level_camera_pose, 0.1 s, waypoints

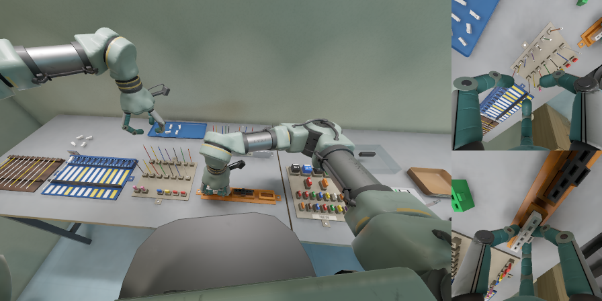R -36 523 275, -7 100 4, -8 3 -100, 21, tips 0 -22 147, 15 9 146, -15 9 147. L -262 356 417, 0 100 0, 93 0 -38, 45, tips 0 31 133, 26 -15 133, -26 -15 133. Base. Camera 560, 0 74 67, 100 0 0
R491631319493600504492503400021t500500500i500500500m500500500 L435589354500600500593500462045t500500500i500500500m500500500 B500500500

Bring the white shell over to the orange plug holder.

R491624321493600503492502400024t500499500i502501500m499501500 L432589355500600500599500487045
